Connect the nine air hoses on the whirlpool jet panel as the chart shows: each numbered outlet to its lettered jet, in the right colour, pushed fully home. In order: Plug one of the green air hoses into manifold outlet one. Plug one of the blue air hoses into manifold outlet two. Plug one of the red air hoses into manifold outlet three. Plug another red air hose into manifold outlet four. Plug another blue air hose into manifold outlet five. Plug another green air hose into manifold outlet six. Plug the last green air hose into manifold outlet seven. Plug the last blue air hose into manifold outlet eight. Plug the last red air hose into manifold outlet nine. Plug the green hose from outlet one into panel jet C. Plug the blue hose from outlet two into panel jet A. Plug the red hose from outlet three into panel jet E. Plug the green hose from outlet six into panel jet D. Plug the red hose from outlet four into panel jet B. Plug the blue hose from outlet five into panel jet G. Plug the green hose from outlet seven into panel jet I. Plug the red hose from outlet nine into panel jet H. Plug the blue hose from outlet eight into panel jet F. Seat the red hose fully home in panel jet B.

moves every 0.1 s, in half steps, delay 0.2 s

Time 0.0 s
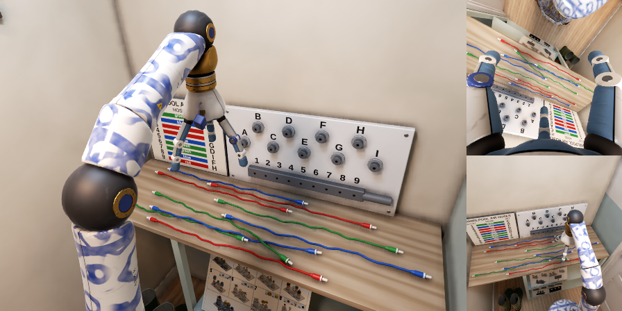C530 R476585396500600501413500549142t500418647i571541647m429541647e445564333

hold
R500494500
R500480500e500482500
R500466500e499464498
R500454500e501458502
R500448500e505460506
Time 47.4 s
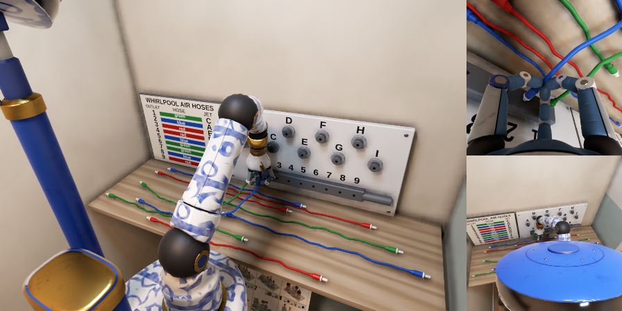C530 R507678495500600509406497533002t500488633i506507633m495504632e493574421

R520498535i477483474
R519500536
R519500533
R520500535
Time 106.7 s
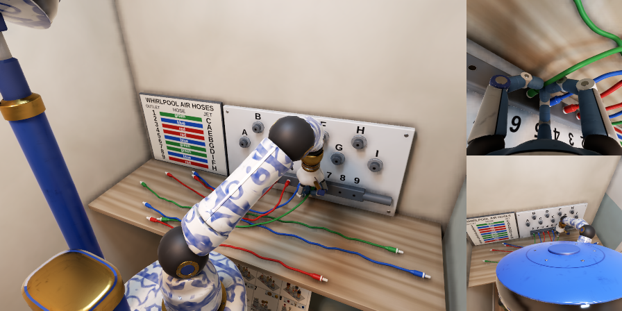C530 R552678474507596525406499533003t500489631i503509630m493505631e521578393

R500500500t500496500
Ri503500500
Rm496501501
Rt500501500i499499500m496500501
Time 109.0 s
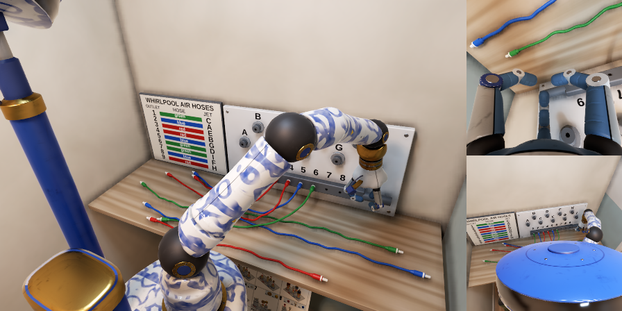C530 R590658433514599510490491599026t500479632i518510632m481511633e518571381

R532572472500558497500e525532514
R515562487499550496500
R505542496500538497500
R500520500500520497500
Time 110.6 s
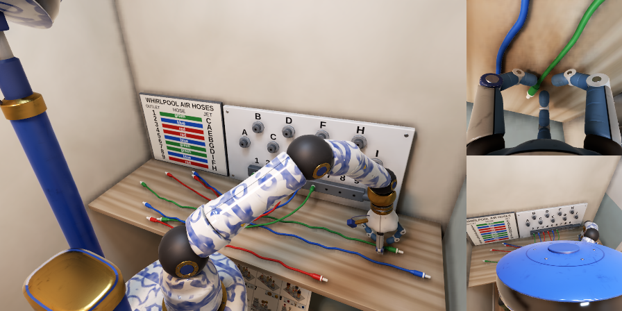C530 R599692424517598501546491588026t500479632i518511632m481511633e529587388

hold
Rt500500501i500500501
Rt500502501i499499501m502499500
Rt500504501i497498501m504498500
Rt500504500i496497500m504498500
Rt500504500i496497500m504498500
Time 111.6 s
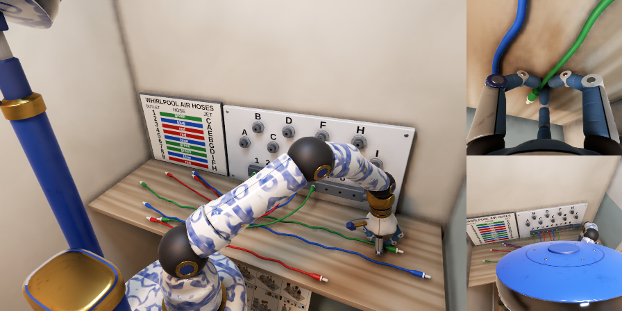C530 R599695424518598501546491588013t500485632i513508632m487507633e530588388

Rt500505500i496497500m505497499
Rt500500499i499499499m506497499
Rt500502498i497498498m504498497
Rt500507496i491495494m509495493
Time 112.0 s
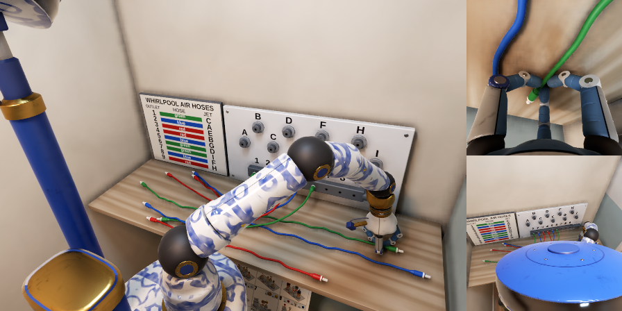C530 R599694424518598501546491588010t500487634i512507634m489506634e530588388

Rt500511493i486492490m513492489
Rt500512493i485491489m514492488
hold
hold
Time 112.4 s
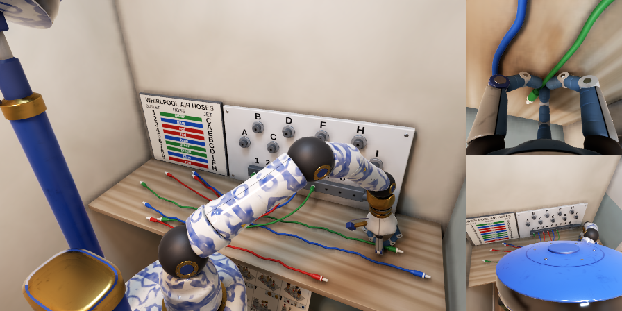C530 R599695424518598501546491588006t500488632i509507632m491506633e530588388

hold
hold
R498484501m514491488
R496464501500496500500t500511493
R484438505498480501500t500509494i489492491m513492490
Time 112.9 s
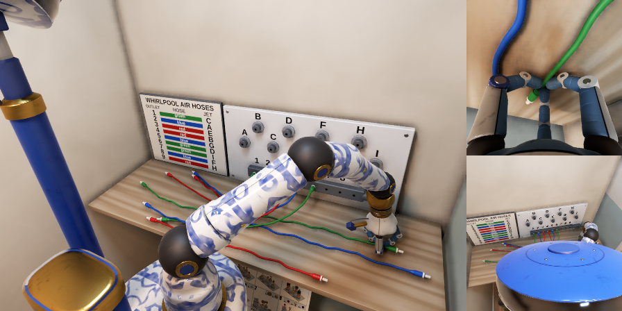C530 R599695424518598501546491588006t500488632i509507632m491506633e530588388

R471420508500462503500t500506497i493494495m509495494
R456416515500450503500i494495495m508495494
R444418518497444502500t500507496i492494494m509494493
R432426525498442501500t500508495i491493493m511493491
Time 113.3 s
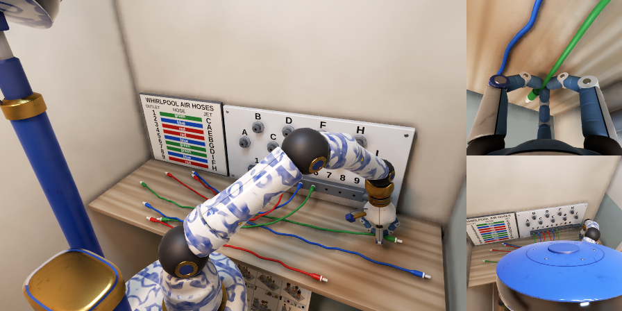C530 R596682425517598503532491594006t500488632i509507632m491506633e525580385

R421436531498440501500t500509494i490492491m512492490
R416452534498440501500t500510493i488491490m514492488
R412468539500440500500t500511492i487491489m515491487
R413490546500440500500e476478488
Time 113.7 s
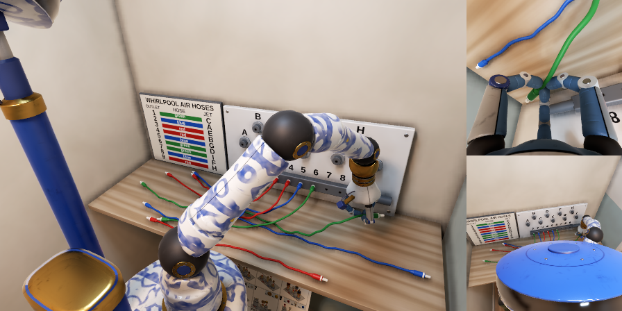C530 R581666430515599508489493599006t500488632i508507632m491506633e515568379

R416510554499440498500t500511493e490492497
R434532563500440497500
R455548570502442496500
R481556573502442496500
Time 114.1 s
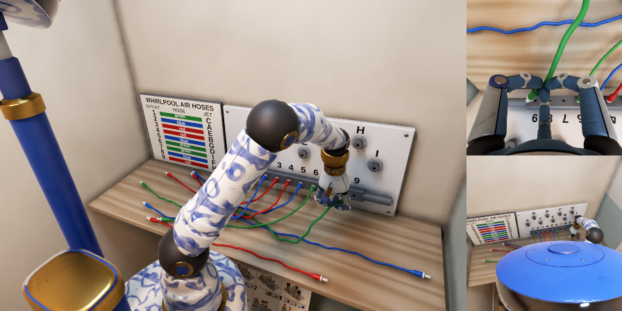C530 R562663441512598514446495584005t500489632i508506632m491506633e509562377

R502554568504442495500
R512540551504450495500
R512524531504462495500
R508510514502480496500
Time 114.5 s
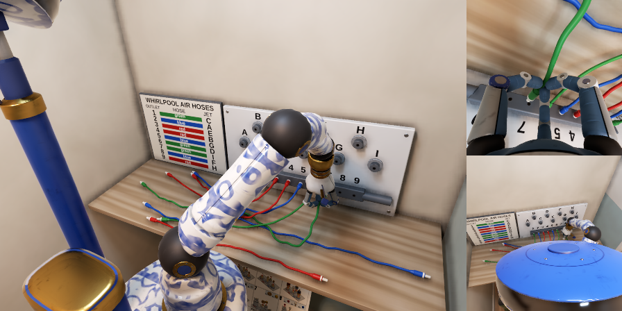C530 R556675456508598519414497552005t500489632i508506632m491506633e518571383

R504502505
Rt500509494i490492492m513492490
Rt500506496i494494495m509494493
Rt500505497i495495496m507495494
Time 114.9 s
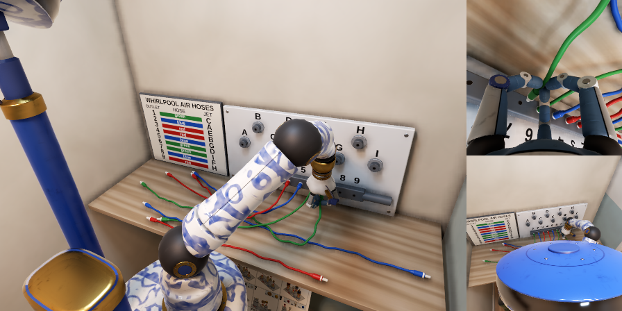C530 R558678461507598521406499535005t500489632i508506632m491506633e522576385

hold
hold
hold
hold
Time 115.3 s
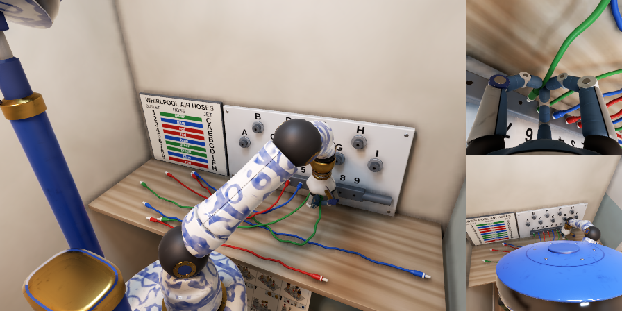C530 R558678461507597521407499536006t500488633i508506632m491506633e522576384

R505498506500506500500
R510496510500514500500
R508498514500516500500
R508498514500514500500
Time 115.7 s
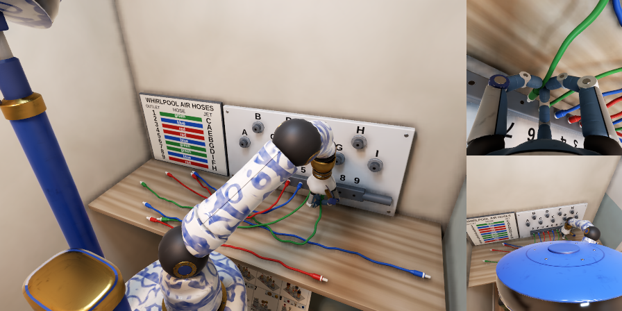C530 R559678461508597521408499539006t500488633i508506632m491506633e522576385

R504498509500508500500
hold
R500500500
hold
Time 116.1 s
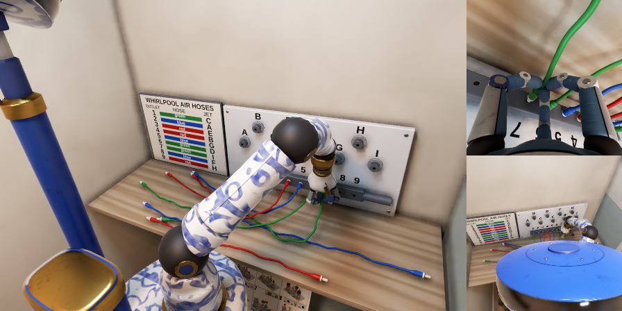C530 R560678464509597520411498546006t500488633i508506632m491506633e522577388

hold
R500500500
R501500502
R504500505
R504500509
R505500511
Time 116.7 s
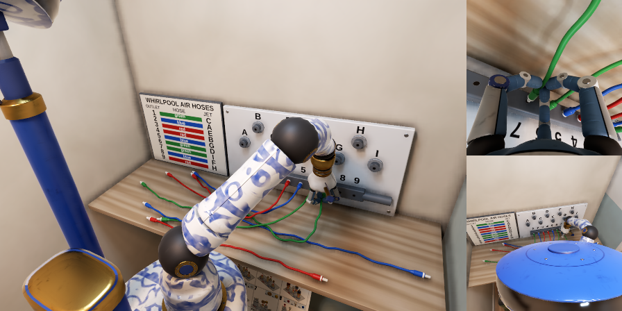C530 R560678464509597520411499546006t500488633i508506632m491506633e522577388

R505500511499502498500m508495494
hold
R502498506500500500500t500507496i493494495m510494493
Rt500508495i491494493m511493491
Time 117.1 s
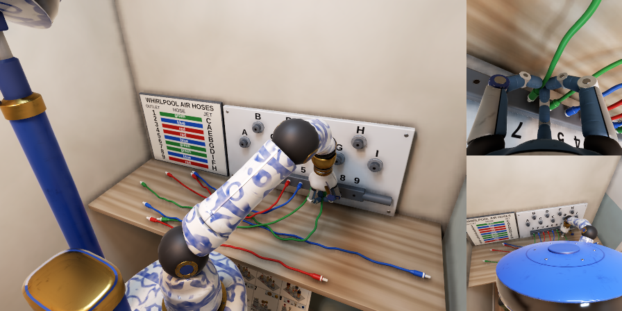C530 R561678466509598520412499547006t500488633i508506632m491506633e522578390

Rt500509494i490493492m512492490
R502500506t500512492i487491488m516490486
R508500514t500518486i480487480m522486477
R513500525t500519485i479486478m524486475
